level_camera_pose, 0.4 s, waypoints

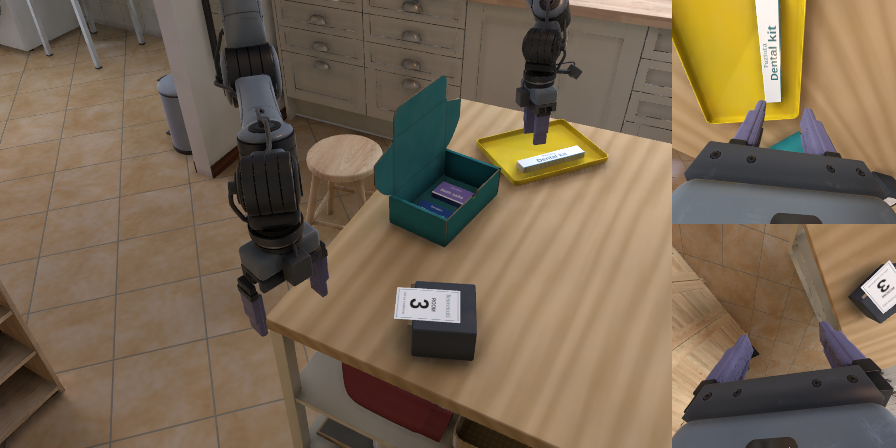R -106 632 583, 0 100 0, 76 0 65, 94. L 411 794 1234, 4 99 -9, 12 -10 -99, 50. Base. Camera 904, -4 64 76, 100 7 0
R473658396500600500576500565094 L603699559504599491512490401050 B500500500

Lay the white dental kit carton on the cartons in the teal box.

L617704566500600500531500405050
